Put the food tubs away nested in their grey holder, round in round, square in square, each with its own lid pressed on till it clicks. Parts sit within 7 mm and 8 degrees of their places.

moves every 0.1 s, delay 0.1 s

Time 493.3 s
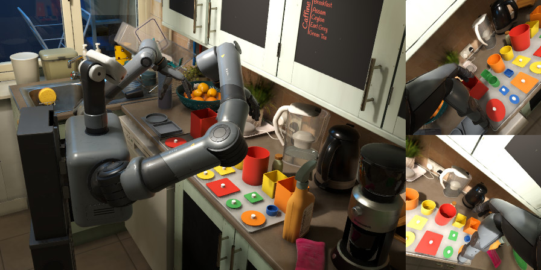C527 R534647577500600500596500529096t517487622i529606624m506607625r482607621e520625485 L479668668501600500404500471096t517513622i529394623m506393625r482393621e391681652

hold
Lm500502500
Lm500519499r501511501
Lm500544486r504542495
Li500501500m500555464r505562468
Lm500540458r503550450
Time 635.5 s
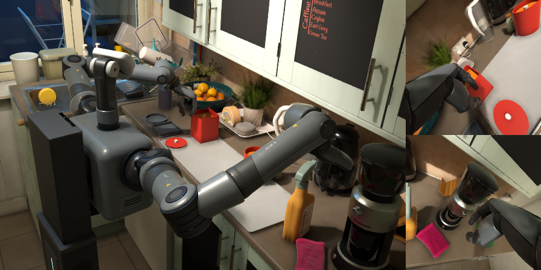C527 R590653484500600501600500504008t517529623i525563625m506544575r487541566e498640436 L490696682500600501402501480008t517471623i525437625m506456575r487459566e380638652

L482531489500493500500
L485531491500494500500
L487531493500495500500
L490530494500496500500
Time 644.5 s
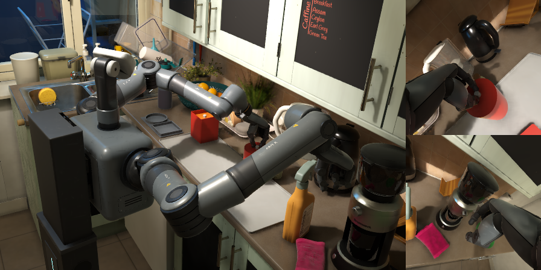C527 R590653484500600501600499504008t517529623i525563625m506544575r487541566e498640436 L559688608500600500405500467000t514465623i524442624m506455563r486457557e455637646

L484480517500498500500t504488497
L478480525500498500500
L473481530500498500500e469491514
R499500500 L469481535500497501500e463491514
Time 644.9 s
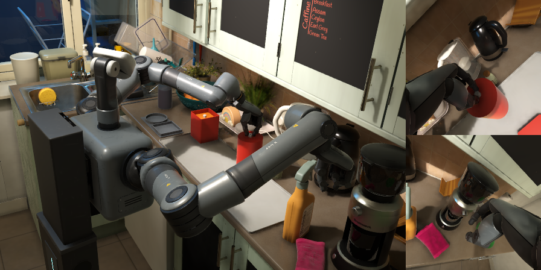C527 R590653484500600501600500504008t517529623i525563625m506544575r487541566e498640436 L551679619500600500407500464000t514465623i524442624m506455563r486457557e444634651

L467480537500497501500e461493513
L466481538500497500500e460495511
L466482539500497500500e459495509
L466482538500497501500e461496506
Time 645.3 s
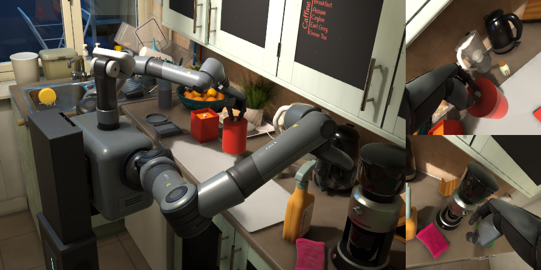C527 R590653484500600501600500504008t517529623i525563625m506544575r487541566e498640436 L537671636501600500408501460000t514465623i524442624m506455563r486457557e426632657

L466482538500497501500e463497503
L466482538500497501500e463498501
L467482538500497500500e465498499
L467484539500497500500
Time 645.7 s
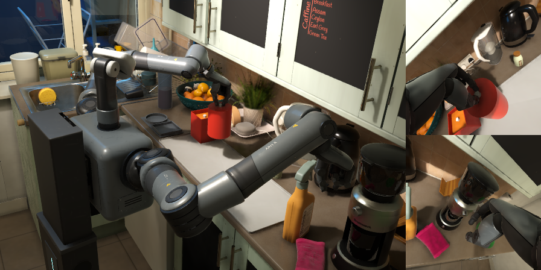C527 R590653484500600501600500504008t517529623i525563625m506544575r487541566e498640436 L522664654500600500410500456000t514465623i524442624m506455563r486457557e410631658

L467486538500497500500
L466488538500497501500
L466490539500497501500t505488496
L466493539500497500500
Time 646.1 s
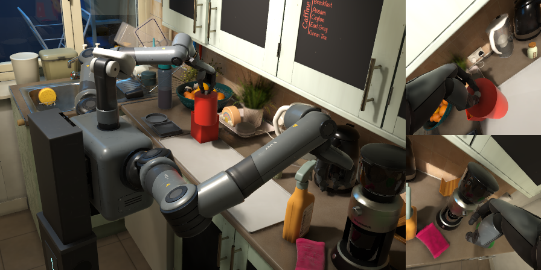C527 R590653484500600501600499504008t517529623i525563625m506544575r487541566e498640436 L508659671500600500412500452000t515465623i524442624m506455563r486457557e397632656

L467495538500497500500
L466497538500497500500
L466499538501497500500
L467501539501496501500
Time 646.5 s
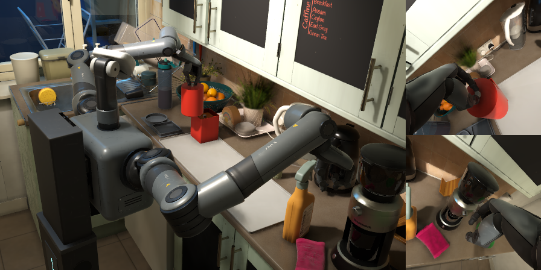C527 R590653484500600501600499504008t517529623i525563625m506544575r487541566e498640436 L493658688500600500414500448001t515465623i524442624m506455563r486457557e387633654

L467504538500497501500
L467508538500497500500
L466511538500497500500
L466515538500497500500
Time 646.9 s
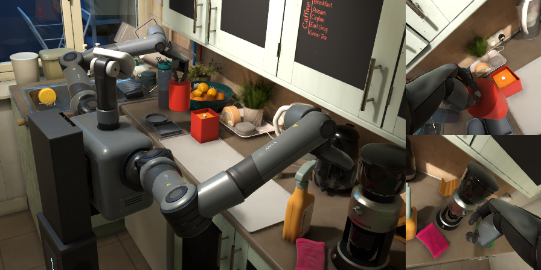C527 R590653484501600501600499504008t517529623i525563625m506544575r487541566e498640436 L479661706500600500417499444001t515465623i524442624m506455563r486457557e381635652

L466517539501497500500
L466520539501496500500
L467521537500496500500
L469521535500497500500
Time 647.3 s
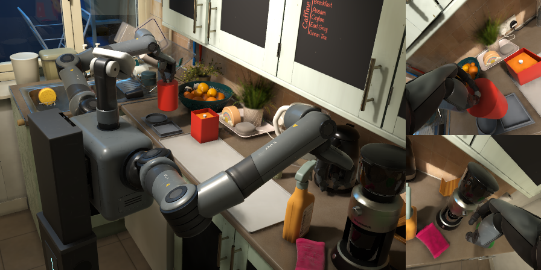C527 R590653484501600501600499504008t517529623i525563625m506544575r487541566e498640436 L467669721500600500420500440001t515465623i524442624m506455563r486457557e378636651

L472520532501498500500
L477520526501498500500
L482519520500498500500e503500502
L488515513
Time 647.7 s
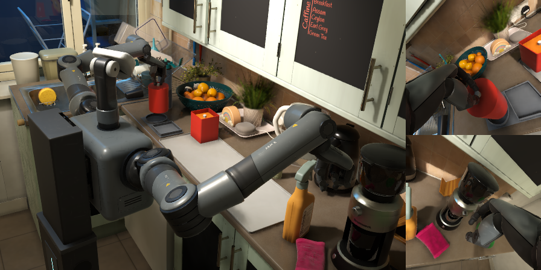C527 R590653484501600501600499504008t517529623i525563625m506544575r487541566e498640436 L455680736500600499422499438001t515465623i524442624m506455563r486457557e379637652

L493510507501499500500
L496507503
L499502500
hold
